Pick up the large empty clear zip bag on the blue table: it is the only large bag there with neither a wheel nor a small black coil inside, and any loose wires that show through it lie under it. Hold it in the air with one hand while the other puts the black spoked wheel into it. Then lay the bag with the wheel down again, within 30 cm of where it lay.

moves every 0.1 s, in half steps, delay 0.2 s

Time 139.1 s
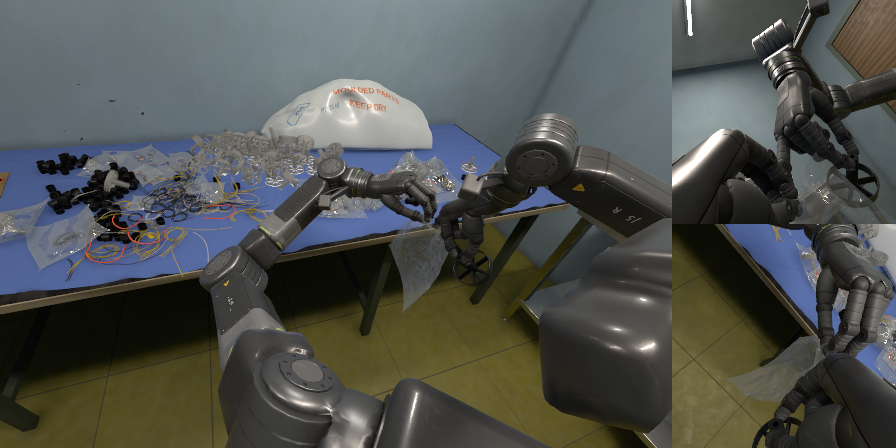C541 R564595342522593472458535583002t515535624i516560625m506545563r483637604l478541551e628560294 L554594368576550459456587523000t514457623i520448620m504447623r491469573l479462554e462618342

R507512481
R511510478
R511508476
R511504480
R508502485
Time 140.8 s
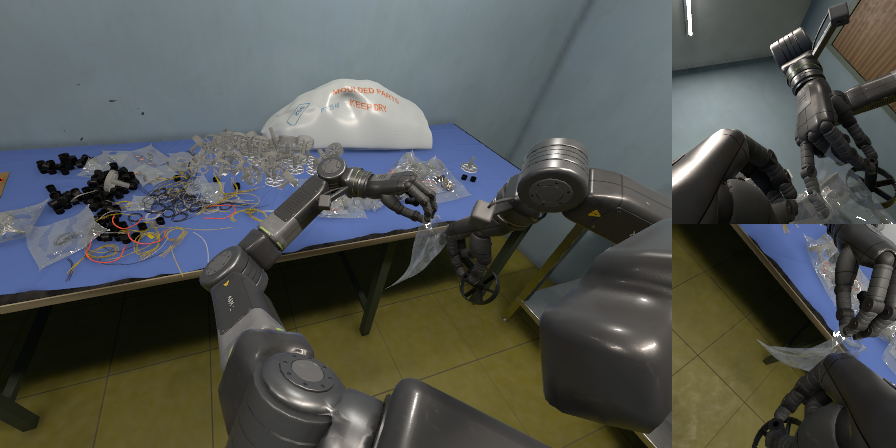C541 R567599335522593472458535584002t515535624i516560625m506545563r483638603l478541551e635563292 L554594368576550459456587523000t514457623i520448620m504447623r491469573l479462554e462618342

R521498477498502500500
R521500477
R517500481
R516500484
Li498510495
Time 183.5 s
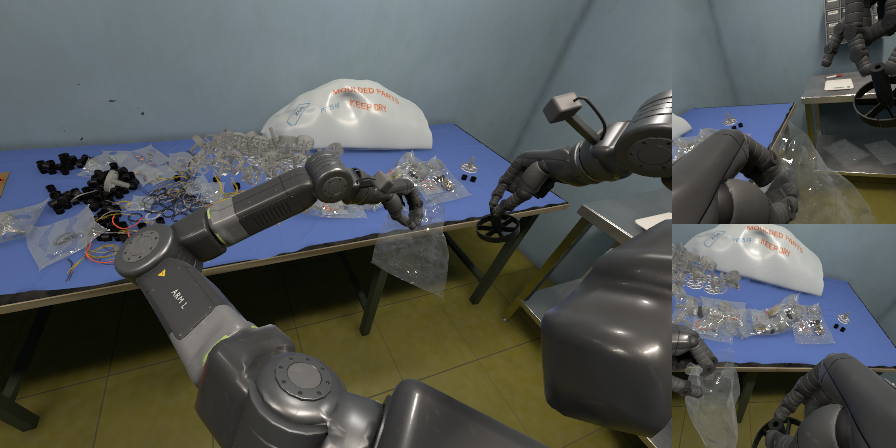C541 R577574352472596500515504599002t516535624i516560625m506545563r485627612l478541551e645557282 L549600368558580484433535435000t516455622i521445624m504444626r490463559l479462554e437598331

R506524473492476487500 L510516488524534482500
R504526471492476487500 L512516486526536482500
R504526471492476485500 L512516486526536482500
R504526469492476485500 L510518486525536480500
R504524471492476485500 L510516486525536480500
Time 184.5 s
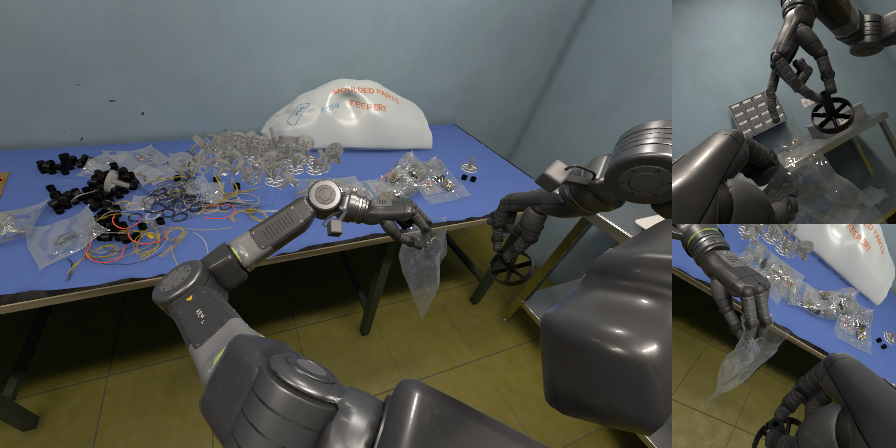C541 R580588338500598481477518596002t516535624i516560625m506545563r485627612l478541551e648561281 L554609363570568476430572501000t515456622i521445623m504444626r490463559l479462554e448620332

R502512484497490492500 L506512489516524488500
R500506488497492496500 L505506491511516492500
R501502492 L503502495507510495500
R501500496500498500500
hold
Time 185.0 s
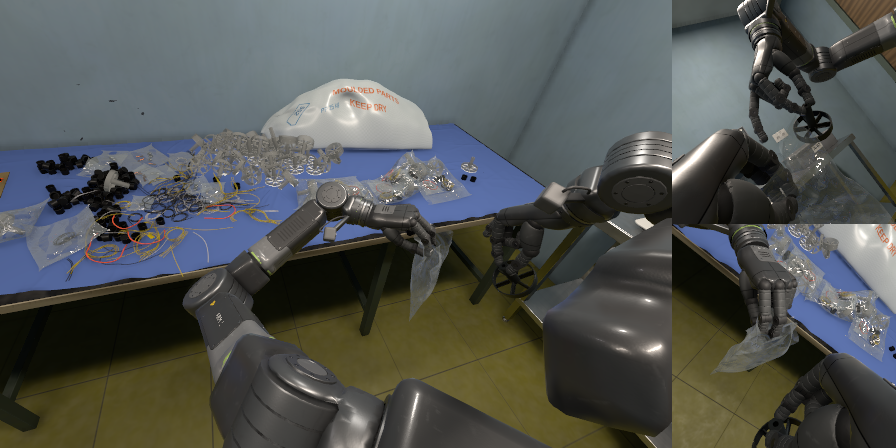C541 R580591335507597479469522593002t516535624i516560625m506545563r485627612l478541551e648562282 L556612361571564472440577523000t515456622i521445623m504444626r490463559l479462554e456626334

L501498496
hold
hold
hold
hold
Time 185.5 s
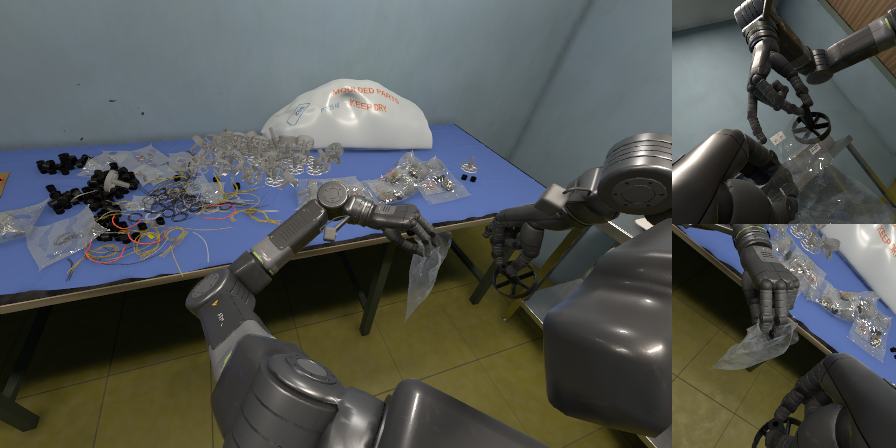C541 R580591335507598479469522593002t516535624i516560625m506545563r485627612l478541551e648562282 L556612361571564472440577524000t515456622i521445623m504444626r490463559l479462554e456626334

hold
hold
hold
hold
hold
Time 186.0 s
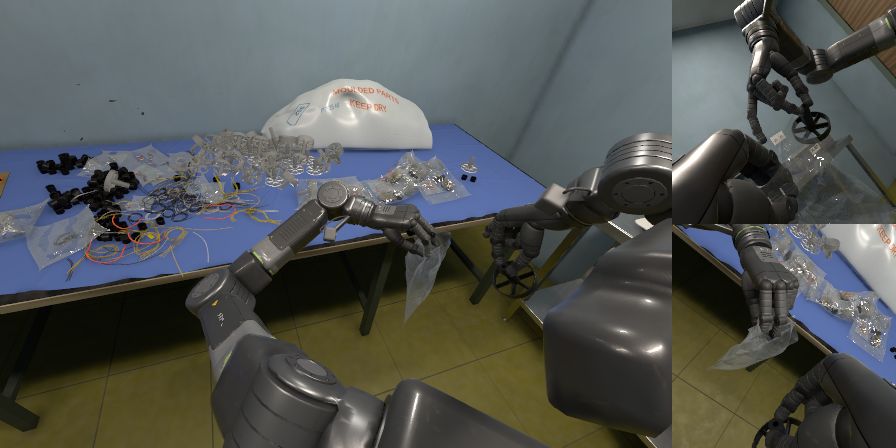C541 R580591335507598479469522593002t516535624i516560625m506545563r485627612l478541551e648562282 L556612361571564472440577524000t515456622i521445623m504444626r490463559l479462554e456626334

L502498498503500506500
L504496497506500511500
L507494495509500519500
L509492493512500527500
L511492490515500536500
L511492492516500540500
L513494490516500540500
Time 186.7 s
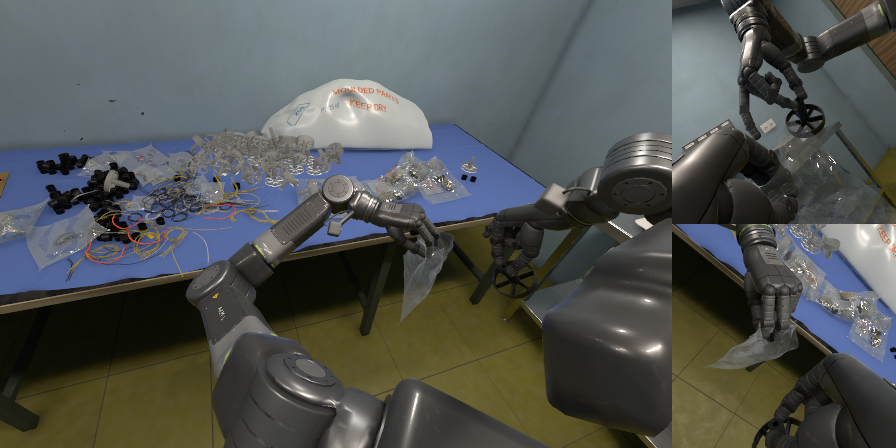C541 R580591335507598479469522593002t516535624i516560625m506545563r485627612l478541551e648562282 L557612360558578477428562529000t515455622i521445623m504444626r490463559l479462554e457619338

L513494492515498534500
L509494495512498525500
L505494495509500517500
hold
hold
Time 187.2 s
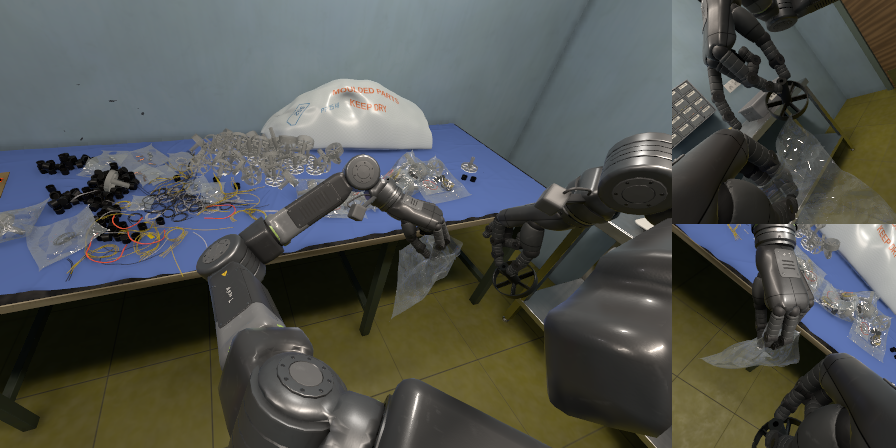C541 R581591335507598479469522593002t516535624i516560625m506545563r485627612l478541551e648562282 L559612360537592485415540534000t515455622i521445624m504444626r490463559l479462554e462611344

hold
hold
hold
hold
hold
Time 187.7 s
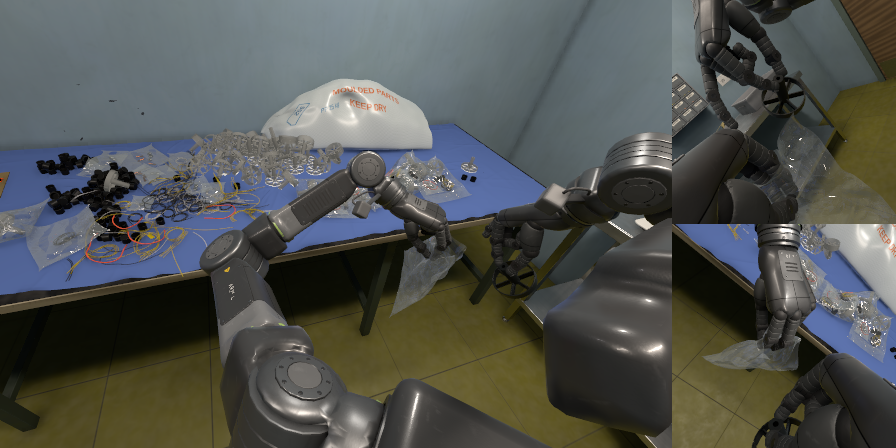C541 R580591335507598479469522593002t516535624i516560625m506545563r485627612l478541551e648562282 L559612359535593486414537535000t515455622i521445624m504444626r490463559l479462554e462610345

hold
hold
hold
hold
hold
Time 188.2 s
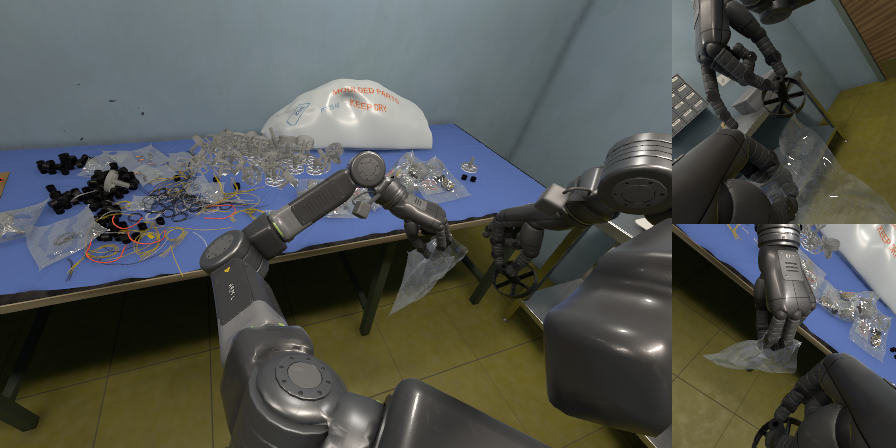C541 R580591335507598479469522593002t516535624i516560625m506545563r485627612l478541551e648562282 L559612359535593486414537535000t515455622i521445624m504444626r490463559l479462554e462610345

hold
hold
R495490495496500499500
R489484494492500497500
R481476493485500494500 L500498498
R477472493481500493500
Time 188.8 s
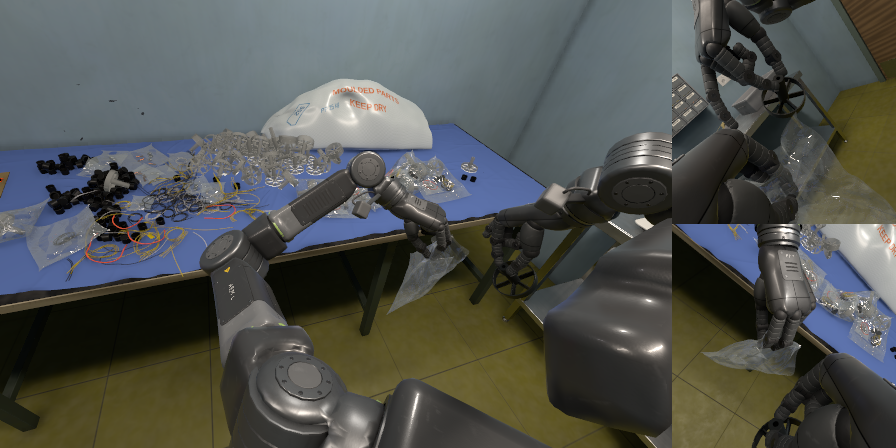C541 R580590335508597477470525592002t516535624i516560625m506545563r485627612l478541551e646560283 L559612359535593486414537535000t515455622i521445624m504444626r490463559l479462554e462610345

R479472493483500494500
R485478494487500496500
R493488495
R499494496498500498500
R501498496
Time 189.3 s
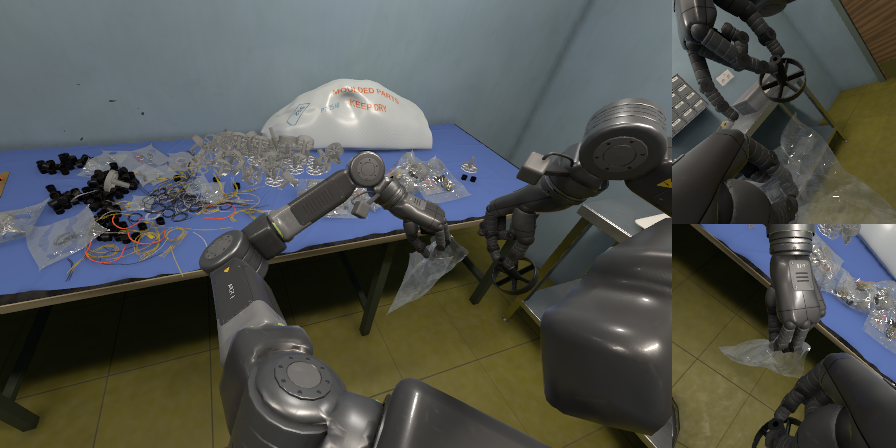C541 R575585334512593465471537588002t516535624i516560625m506545563r485627612l478541551e639556287 L558612360535593486414537534000t515455622i521445624m504444626r490463559l479462554e462610345

hold
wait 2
Lm501494500
hold
Lm501494499
Lm500493500
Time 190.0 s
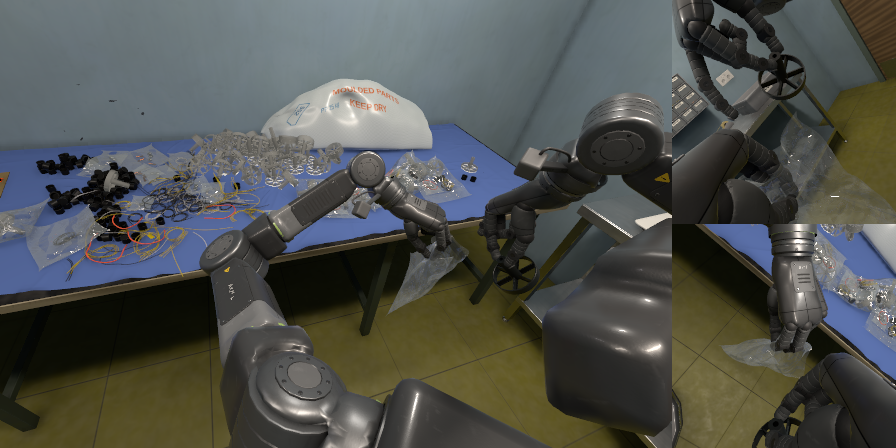C541 R575584334512593465471537588002t516535624i516560625m506545563r485627612l478541551e638556287 L559612360535593486414537535000t515455622i521445624m504441626r490463559l479462554e462610345

Lm500492501
Lm500491501
Lm500491501
Lm500491500
Lm500491500
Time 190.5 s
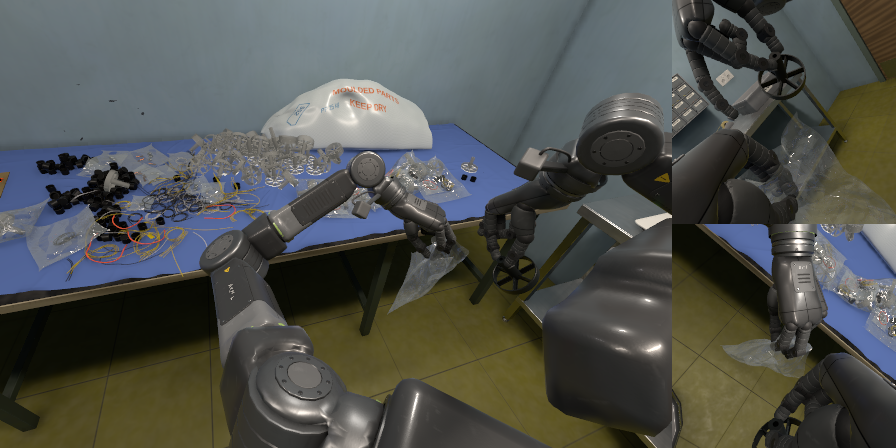C541 R575585334512593465471537588002t516535624i516560625m506545563r485627612l478541551e638556287 L559612360535593486414537535003t515455622i521445624m505429626r490463559l479462554e462610345

Lm500491500
Lm500491500
Lm500491500
Lm500491499
Lm500492499
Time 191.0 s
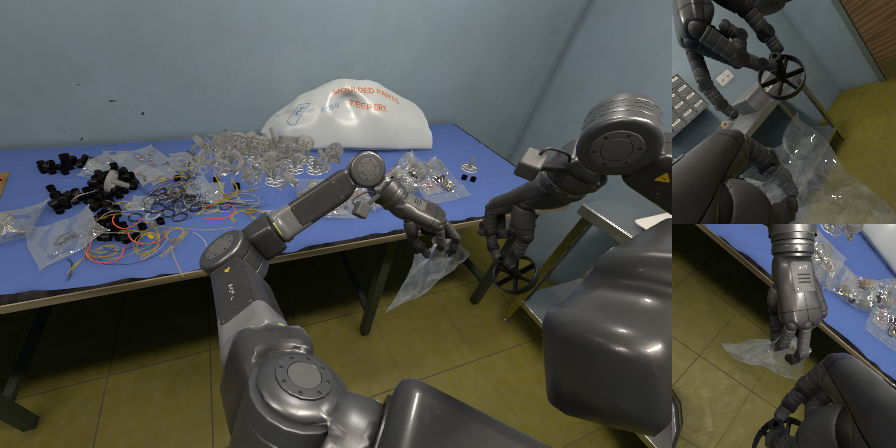C541 R575585334512593465471537588002t516535624i516560625m506545563r485627612l478541551e638556287 L559612360535593486414537535012t515455622i521445623m504413627r490463559l479462554e462610345

Lm500494499
hold
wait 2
Lm500501500
Lm500512500
Lm499509501
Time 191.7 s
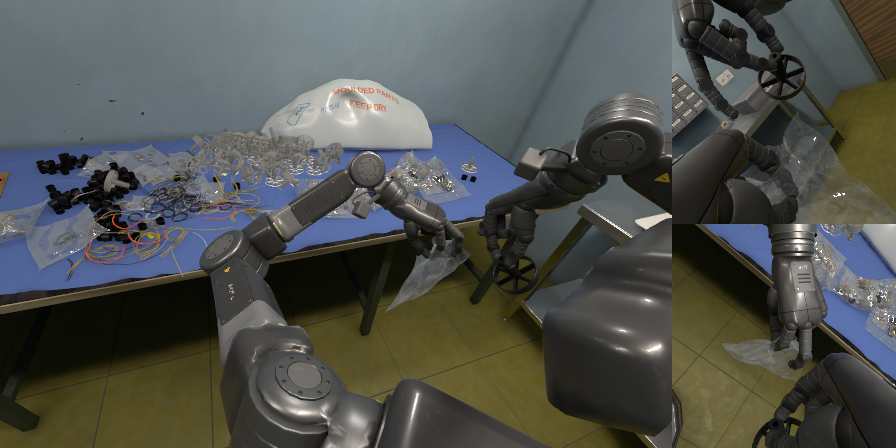C541 R575585334512593465471537588002t516535624i516560625m506545563r485627612l478541551e638556287 L559612360535593486414537535016t515456622i521445623m504404625r490463559l479462554e462610345

Lm498506502
Lm499505502
Lm500506502
Lm500508501
Lm500508500
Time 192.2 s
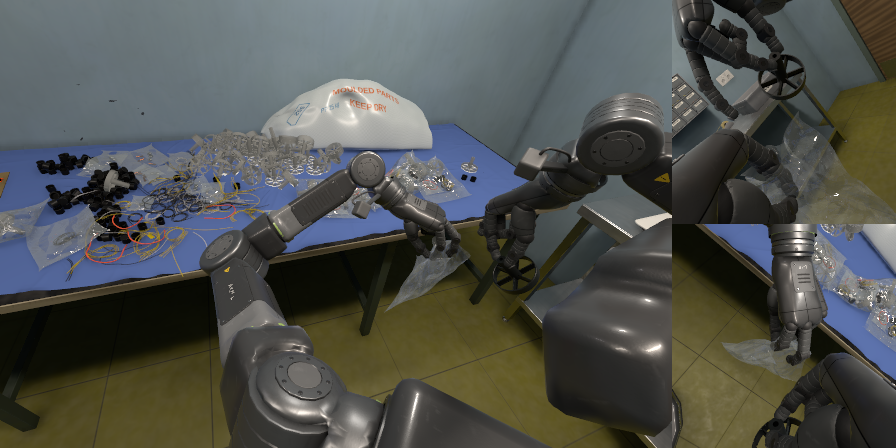C541 R575585334512593465471537588002t516535624i516560625m506545563r485627612l478541551e638556287 L559612360535593486414537535010t515456622i521445623m503417628r490463559l479462554e462610345

Lm500509499
Lm500509499
Lm500509499
Lm501508499
Lm501508499
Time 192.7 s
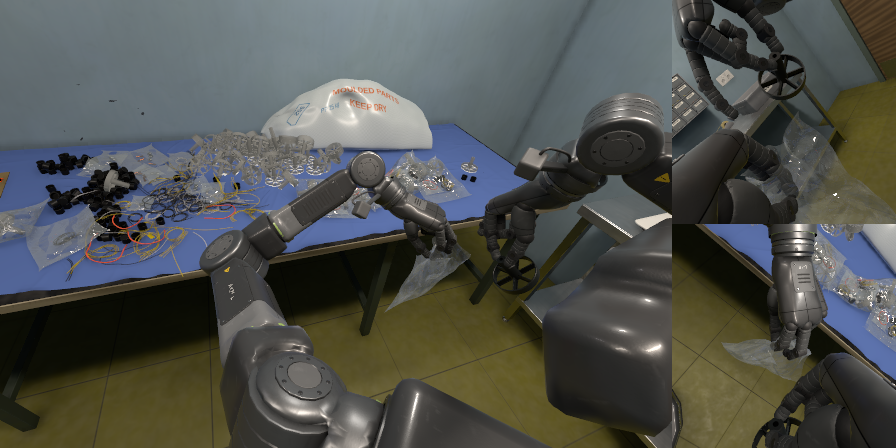C541 R575585334512593465471537588002t516535624i516560625m506545563r485627612l478541551e638556287 L559612360535593486414537535002t515455622i521445623m503433627r490463559l479462554e462610345

Lm501508499
Lm500507499
hold
R498500498498500500500
R496506499
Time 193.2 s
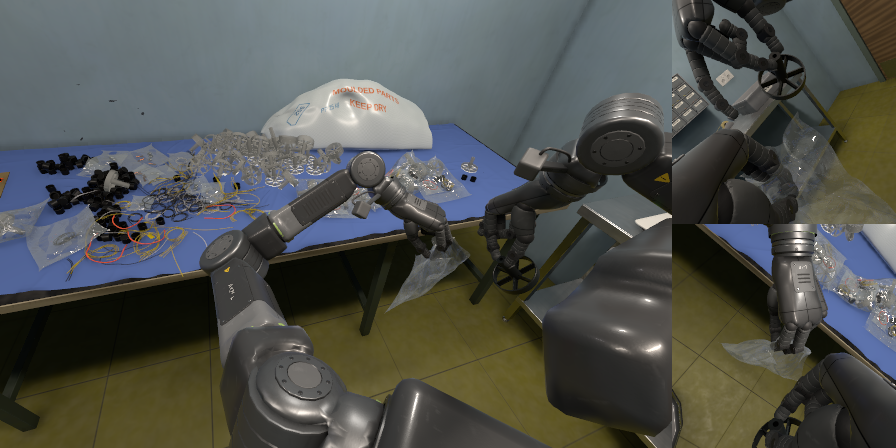C541 R575585334512593465471537588002t516535624i516560625m506545563r485627612l478541551e638556287 L559612360535593486414537535000t515455622i521445623m504442626r490463559l479462554e462610345

R490514497494500499500
R483524496492500497500
R480530499490500497500
R480532501492500497500
R486532500494500499500
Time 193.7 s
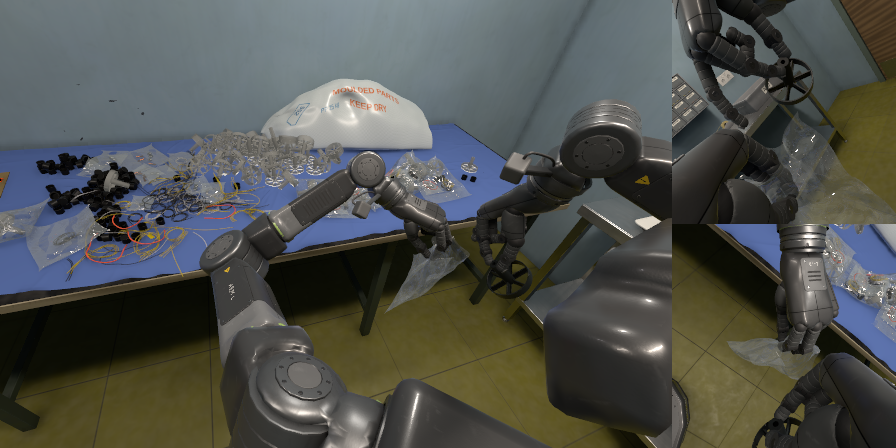C541 R572590334514590459472543586002t516535624i516560625m506545563r485627612l478541551e635557289 L559612360535593486414537535000t515455622i521445623m504443626r490463559l479462554e462610345

R492530501
R496528501
R498524502
R498526502
R499526504
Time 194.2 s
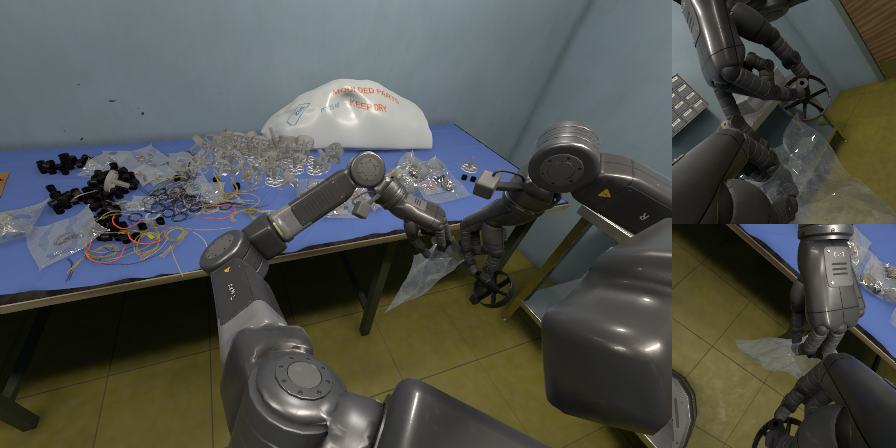C541 R570597334514589457472545585002t516535624i516560625m506545563r485627612l478541551e634561292 L559612360535593486414537535000t515455622i521445623m504443626r490463559l479462554e462610345

R498526502
R498524502
R498520500
R500514500
R500506500
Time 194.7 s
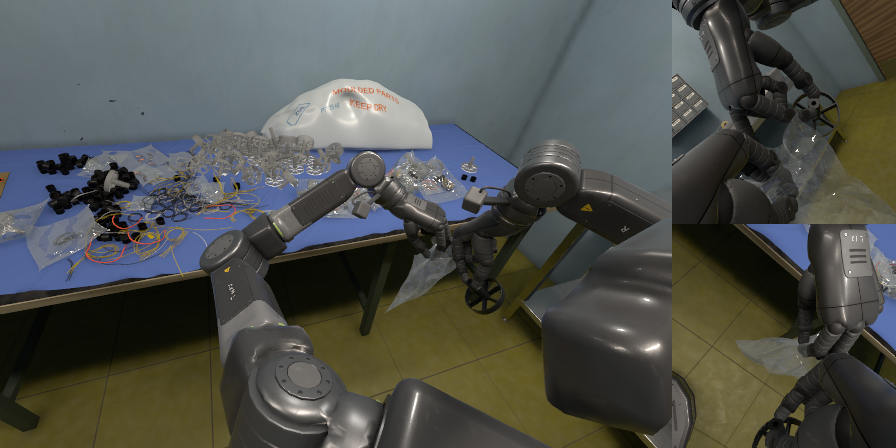C541 R569603336514589457472545585002t516535624i516560625m506545563r485627612l478541551e634564293 L559612360535593486414537535000t515455622i521445623m504443626r490463559l479462554e462610345

hold
hold
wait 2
R507498495498500498500
R515498492496500499500
R527496488494500499500
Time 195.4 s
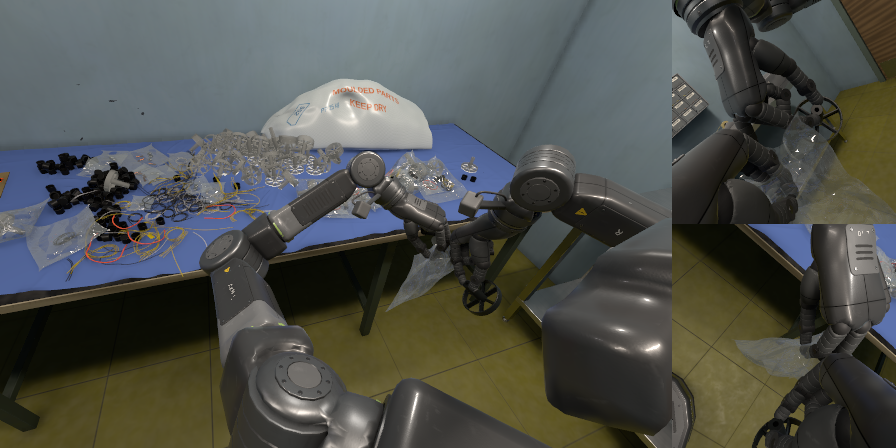C541 R569604336514589457472546584002t516535624i516560625m506545563r485627612l478541551e634565293 L559612360535593486414537535000t515455622i521445623m504443626r490463559l479462554e462610345

R536494485494500499500
R544494483492500497500
R546494483489500496500
R544494483489502496500
R544496483491502495500 Li499511495
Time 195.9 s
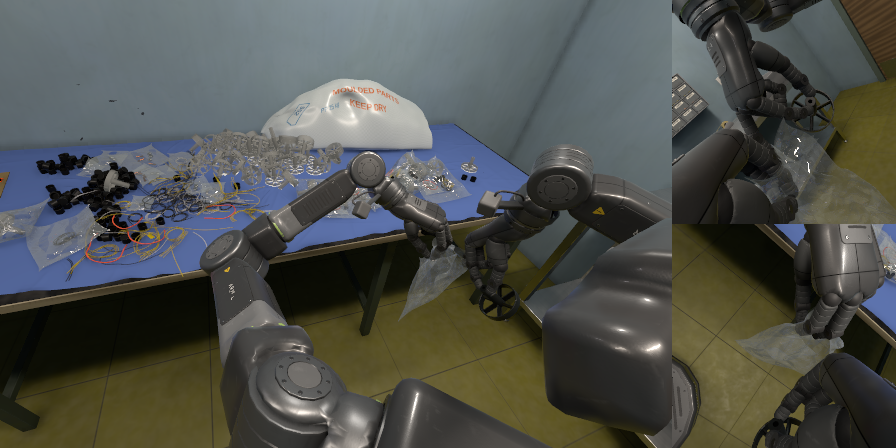C541 R579603333516585450472552581002t516535624i516560625m506545563r490631609l478541551e639565290 L559612359534593486414537535000t515455622i521444624m504442626r490463559l479462554e462610345

R536496485493502497500
R525496488493502497500
hold
hold
hold
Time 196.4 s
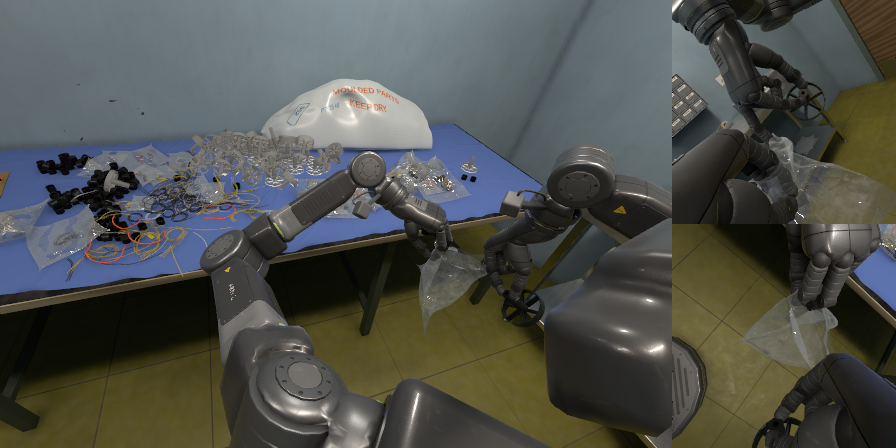C541 R585602330518583446474556578002t516535624i516560625m506545563r488630610l478541551e642565288 L559612359534593486414537535000t515455622i521444623m504442626r490463559l479462554e462610345

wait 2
R501500494500500502500 L500496498498496502500
R499502490 L500498498497492505500
R496502488499498504500 L502498498493486507500e490488501
R494502487499498504500e505498495 L502496498489480510500
R494502489499498504500e505500495 L500496500486474514500
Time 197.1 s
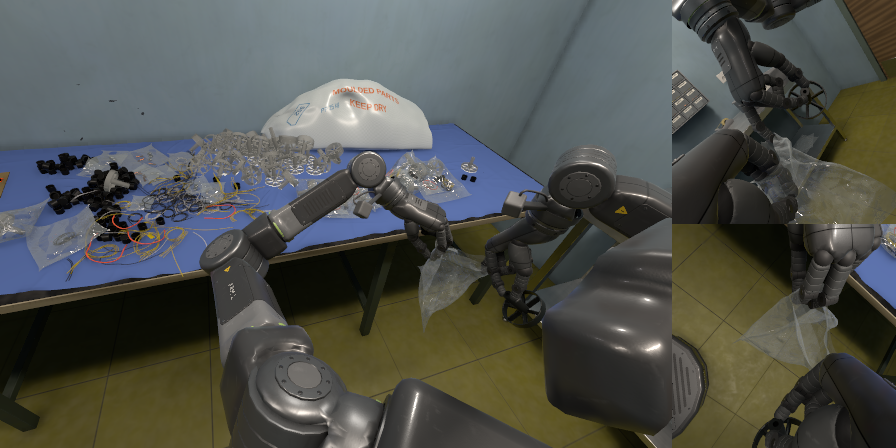C541 R585603330517583447472556578002t516535624i516560625m506545563r487630610l478541551e643566288 L559612359533593486412536531000t515455622i521444623m504442626r490463559l479462554e462609345

R496498488501500504500 L502496500482470517500
R499500492 L502498500482468517500
L502498500482468517500
R502500498498500500500 L502496500482468517500
L502496500482470517500
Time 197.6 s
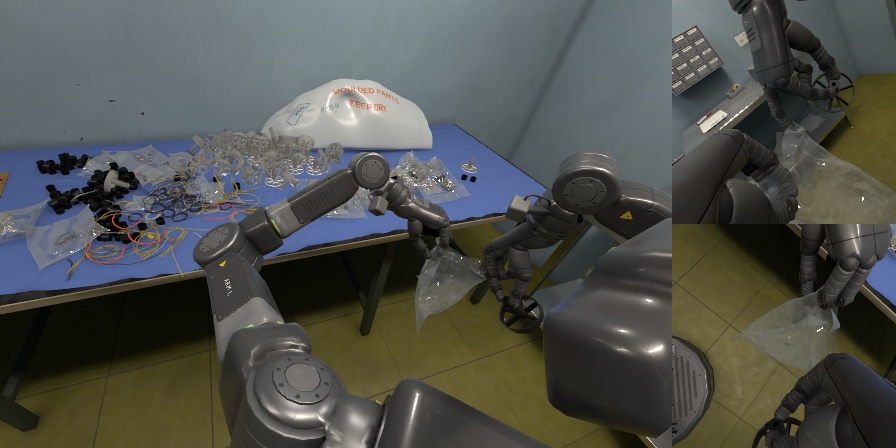C541 R583603328515583447469555577002t516535624i516560625m506545563r486629610l478541551e644566287 L559612359525595480404527506000t515455622i521444623m504442626r490463559l479462554e460605345

L502496500483468519500
L500496500483468519500
R501498496 L500498500483468519500
L500498500482468517500
L502498500482468517500
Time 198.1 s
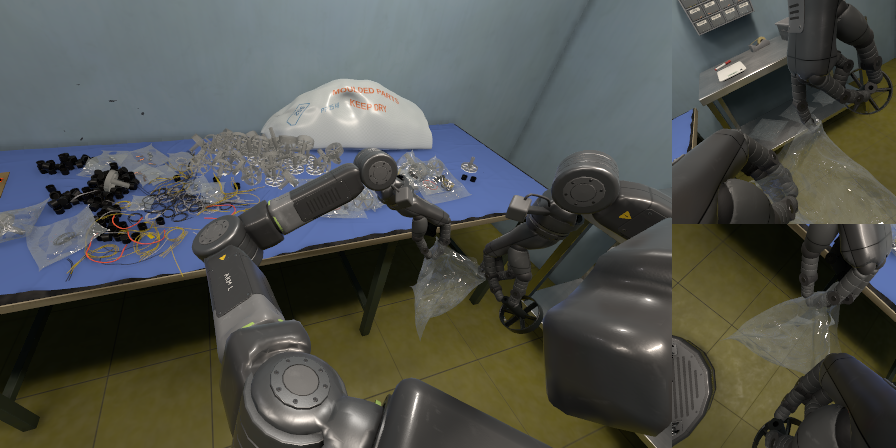C541 R583604328515583446469556577002t516535624i516560625m506545563r487630609l478541551e644567287 L559612359518594470403511477000t516455622i521444623m504442626r490463559l479462554e460601346

L502496500484470516500
L500498500484472516500
L500498500486476514500
L500498500490482512500
L500498500495488507500
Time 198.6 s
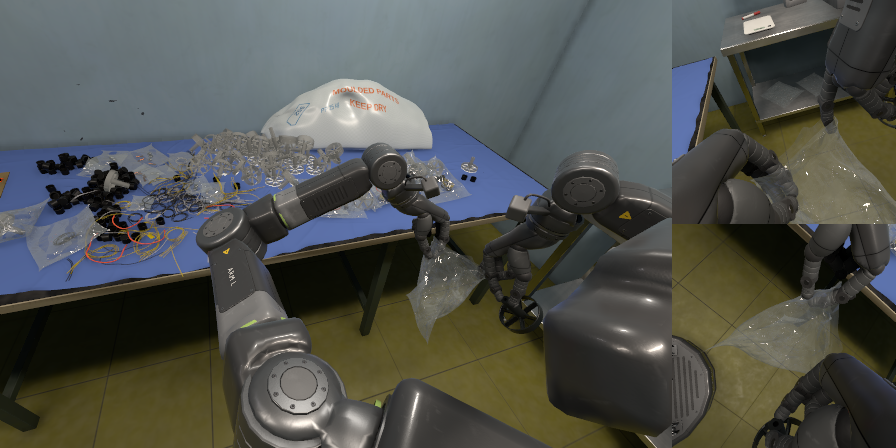C541 R583604328515583446468556577002t516535624i516560625m506545563r487631609l478541551e644567287 L559612359514591460412493453000t516455622i521444624m504442626r490463559l479462554e462598348

hold
hold
hold
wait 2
Lm500494499
hold
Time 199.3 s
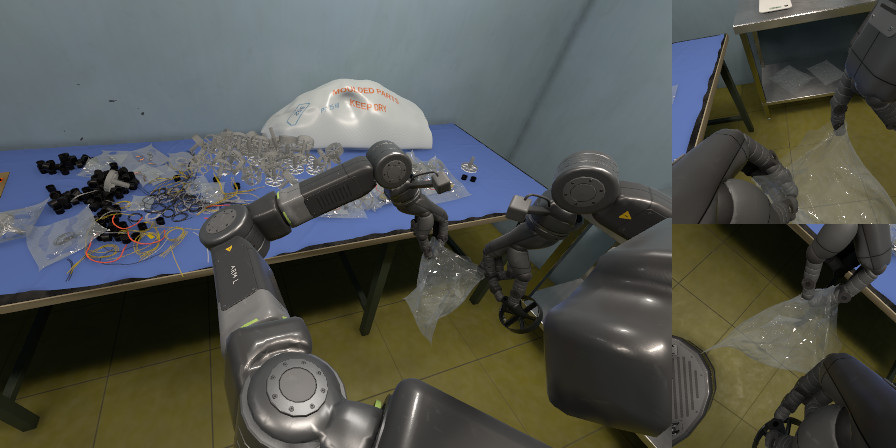C541 R583604328515583446468556577002t516535624i516560625m506545563r487631609l478541551e644567287 L559612359513590458416487447000t516455622i521444624m504442626r490463559l479462554e463598348

Lm500492501
Lm500490502
Lm500490502
L500496498m500491501
L500496498500500500500m499491501
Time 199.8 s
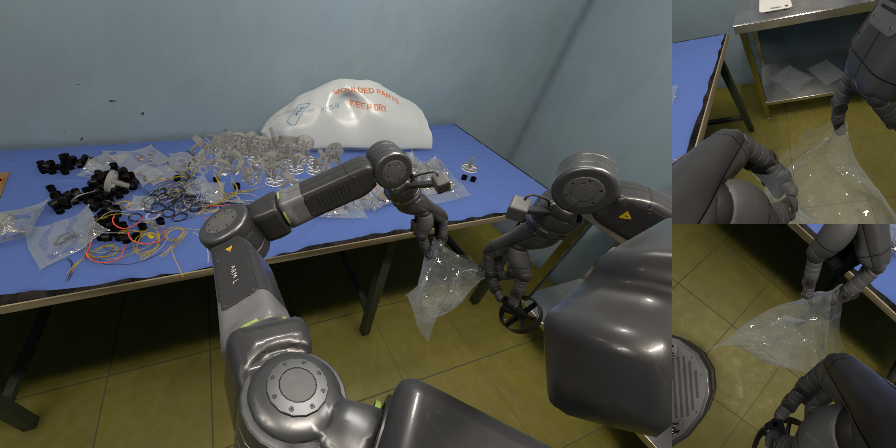C541 R583604328515583446468556577002t516535624i516560625m506545563r487631609l478541551e644567287 L559612360513590458416487447002t516455622i521444624m505431627r490463559l479462554e463598348

Lm499491501
Li499511495m499490501
Lm499491500
Lt504491496m499491500
Lm499491500
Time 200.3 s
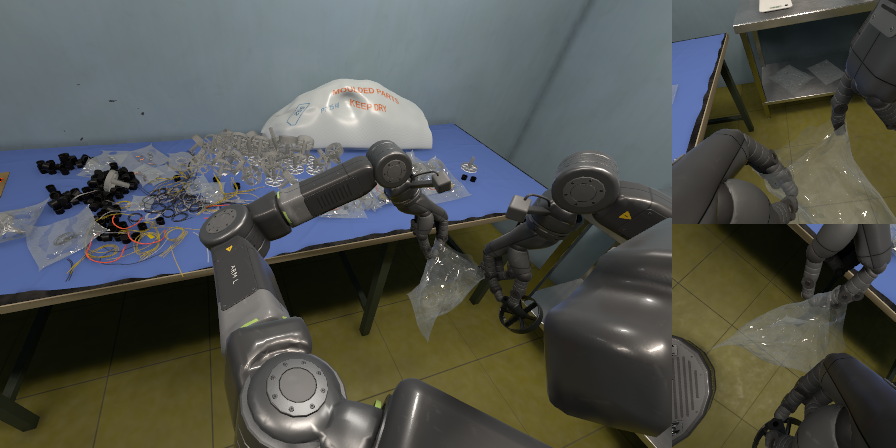C541 R583604328515583446469556577002t516535624i516560625m506545563r487631609l478541551e644567287 L559612360513590458416487447007t516455622i521444623m505421627r490463559l479462554e463598348

Lm499491500
Lm499491499
Lm499491499
Lm498493498
Lm498488500
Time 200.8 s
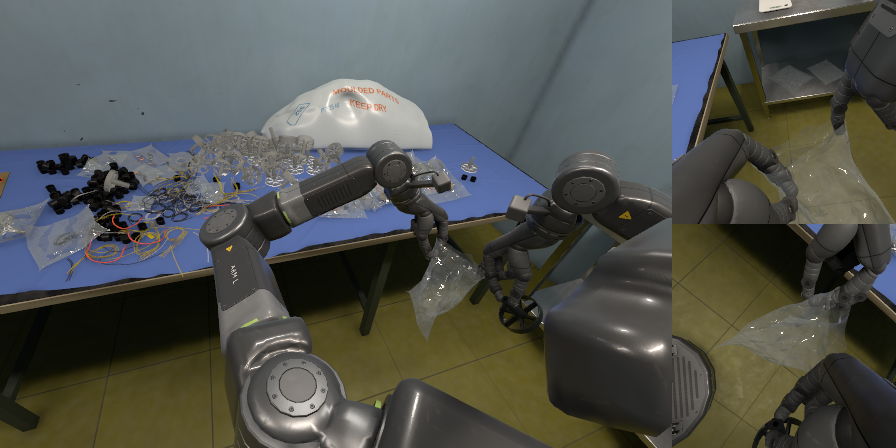C541 R583604328515583446468556577002t516535624i516560625m506545563r487631609l478541551e644567287 L559612359513590458416487447011t516455622i522444623m506415627r490463559l479462554e463598348

Lm499488500
Li499511495m499488499
Lm499488499
Lm498488499
Lm498488498
